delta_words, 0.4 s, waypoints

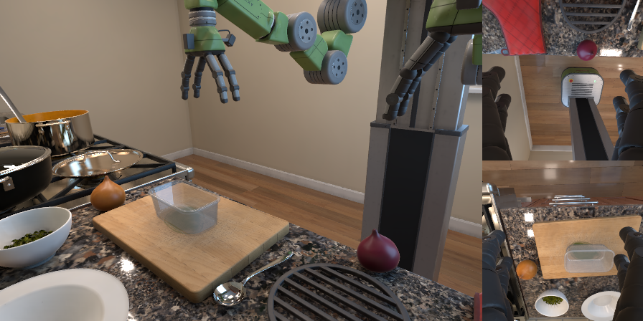R -81 73 718, 0 100 0, 71 0 -71, 126, tips 18 -74 147, 18 74 147, -18 74 147, -18 -74 147. L 261 73 355, 0 100 0, -71 0 71, 126, tips 18 74 147, 18 -74 147, -18 -74 147, -18 74 147. Camera 334, -2 32 95, 100 5 0

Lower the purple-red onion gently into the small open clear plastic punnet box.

R right 15 down 5 near 15 close 13t500512500i500489500m500489500r500511500 L right 8 near 8
